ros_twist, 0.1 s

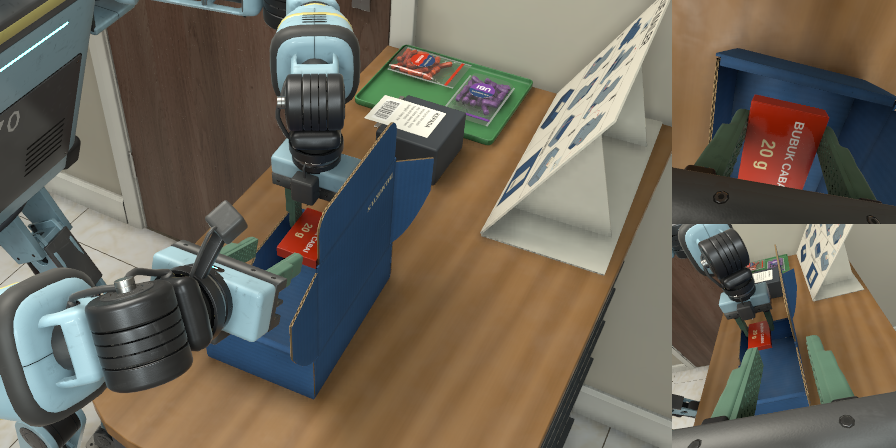R 627 -195 318, 1 91 -41, 100 -1 0, 40. L 539 73 103, -1 2 -100, 100 1 -1, 59. Base. Camera 955 -709 923, -33 66 -68, 90 44 0

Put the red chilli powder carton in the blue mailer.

right_twist: {linear: {x: 0.000, y: 0.000, z: 0.000}, angular: {x: 0.00, y: 0.00, z: 0.00}}
right_gripper: {position: 0.040}
left_twist: {linear: {x: 0.026, y: -0.029, z: -0.168}, angular: {x: 0.00, y: 0.00, z: 0.00}}
left_gripper: {position: 0.057}
cmd_vel: {linear: {x: 0.000, y: 0.000}, angular: {z: 0.00}}
